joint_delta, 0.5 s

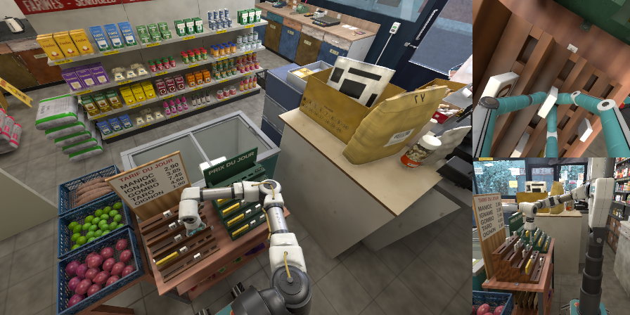R joints 70 34 -82 101 -114 87 66, 493 -53 135, 13 0 -99, -99 0 -13, 9, tips 0 -13 200, 8 6 200, -8 6 201. Torso joints 464. Base. Camera 46 -47 1186, 56 -33 -76, -51 -86 0

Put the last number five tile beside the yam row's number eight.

R535514524526538540502491t500517494i488487493m511487494
